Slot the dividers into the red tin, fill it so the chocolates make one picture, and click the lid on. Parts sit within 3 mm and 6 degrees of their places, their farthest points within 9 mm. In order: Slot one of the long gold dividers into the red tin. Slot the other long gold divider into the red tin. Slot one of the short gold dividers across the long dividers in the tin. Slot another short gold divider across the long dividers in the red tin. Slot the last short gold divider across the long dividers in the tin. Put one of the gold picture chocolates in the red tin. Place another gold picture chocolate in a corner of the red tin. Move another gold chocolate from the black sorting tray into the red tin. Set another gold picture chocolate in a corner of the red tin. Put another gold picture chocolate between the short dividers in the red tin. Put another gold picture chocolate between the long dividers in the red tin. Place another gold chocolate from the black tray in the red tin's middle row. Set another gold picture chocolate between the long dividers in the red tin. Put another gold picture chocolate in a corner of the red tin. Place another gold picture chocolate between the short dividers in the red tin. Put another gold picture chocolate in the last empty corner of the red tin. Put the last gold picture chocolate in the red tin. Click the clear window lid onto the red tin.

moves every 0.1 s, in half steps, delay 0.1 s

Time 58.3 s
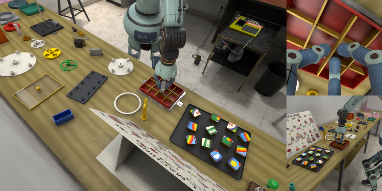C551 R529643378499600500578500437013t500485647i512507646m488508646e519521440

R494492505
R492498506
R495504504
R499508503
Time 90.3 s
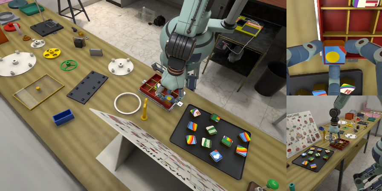C551 R534640361500600500594500535035t500474646i522512646m478513646e554506406

R500508500t500505498i495497498m505497498
Rt500502499i498499499m502499499
Rt500499500i501501500m499501500
Rt500497500i503501500m497502500
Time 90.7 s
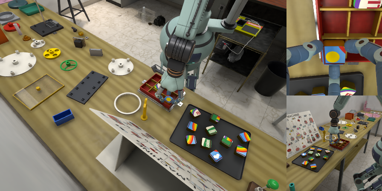C551 R534642361500600500594500535036t500473646i522512646m478513646e554507405

Rt500497500i503501500
Ri502501500
Ri502502500m498501500
hold
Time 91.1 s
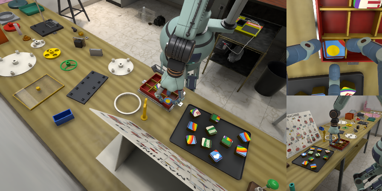C551 R534642361500600500594500535043t500470646i526514646m475515646e554507405

Rt500499500
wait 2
R500490500
R504476498
R518464491500502500500
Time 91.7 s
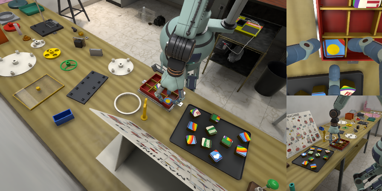C551 R534641361500600500594500535045t500469646i526515646m474515646e554506406

R537458480500506500500
R562464463500512500500
R585472450500516500500
R597484444502518499500
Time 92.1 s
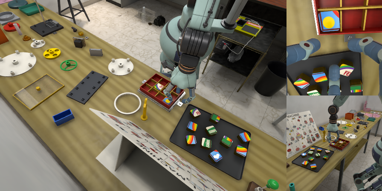C551 R544633355500600500596500529045t500469646i526515646m474515646e559503409

R599490443502520499500
R601496442499522498500
R603498442499522498500
R603500442499522498500
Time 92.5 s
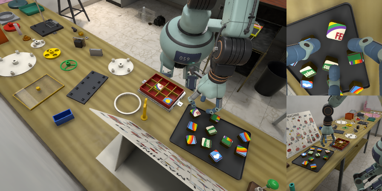C551 R566631343500600500599500514045t500469646i526515646m474515646e568505405

R601502442499520498500
R601504442499520498500
R597508444500520500500
R588512448500522500500
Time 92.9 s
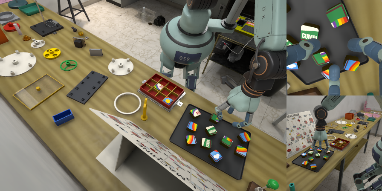C551 R588631330500600500600500498045t500469646i526515646m474515646e577512397

R578516455499522498500
R558524468499520498500
R536530478497518499500
R517528490497512499500
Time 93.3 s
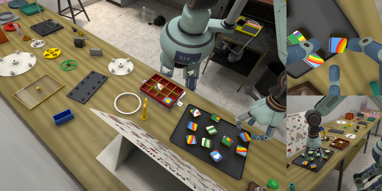C551 R603635322499600501598501483045t500469646i526515646m474515646e585521390

R505520497499506498500
R500510500
hold
hold
